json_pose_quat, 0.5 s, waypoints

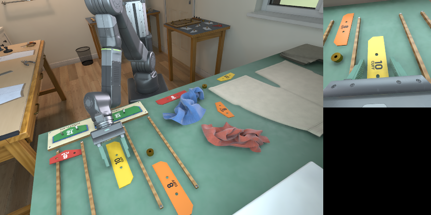R 624 -166 795, 74 21 -64, 28 -96 0, 65. Base. Camera 1024 -43 1302, -78 10 -61, 18 98 -8
{"arm": {"position": [0.624, -0.166, 0.795], "rotation": [0.060, -0.897, -0.128, -0.420], "gripper": 0.065}, "base": [0.000, 0.000, 0.000]}

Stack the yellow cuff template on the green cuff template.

{"arm": {"rotation": [0.059, -0.897, -0.128, -0.419], "gripper": 0.045}}
